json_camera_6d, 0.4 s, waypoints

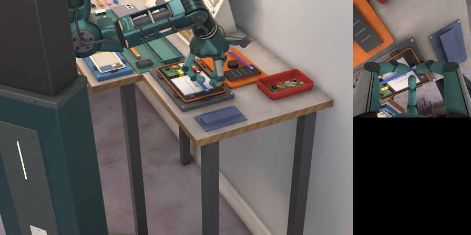R 87 -91 1544, 4 83 56, -59 47 -66, 21, tips 0 -19 136, 15 9 136, -16 10 136. Base. Camera 836, -4 -83 -56
{"arm": {"position": [0.087, -0.091, 1.544], "rotation": [0.806, 0.303, -0.508, -0.590, 0.468, -0.658], "gripper": 0.021, "thumb": [0.000, -0.019, 0.136], "index": [0.015, 0.009, 0.136], "middle": [-0.016, 0.010, 0.136]}, "base": [0.000, 0.000, 0.000]}

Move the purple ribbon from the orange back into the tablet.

{"arm": {"position": [0.201, -0.163, 1.637], "rotation": [0.807, 0.303, -0.506, -0.589, 0.468, -0.659], "gripper": 0.021, "thumb": [0.000, -0.019, 0.137], "index": [0.016, 0.009, 0.137], "middle": [-0.017, 0.010, 0.136]}, "base": [0.000, 0.000, 0.000]}
